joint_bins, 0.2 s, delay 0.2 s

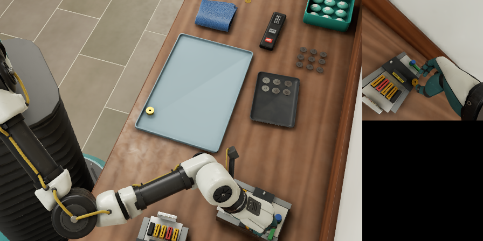R joints 9 54 85 29 -66 43, 457 -612 93, 1 0 -100, 74 -68 1, 32, tips 15 23 124, 24 70 125, 6 70 125, -10 41 66, -21 39 59. Torso joints 380. Base. Camera 105 -886 1192, 25 48 -84, 88 -47 0

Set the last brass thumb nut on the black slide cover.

127 129 129 129 128 129 85 128 128 128 128 128 128 128 128 128 128 128 128 128 128 128 128 128 128 128
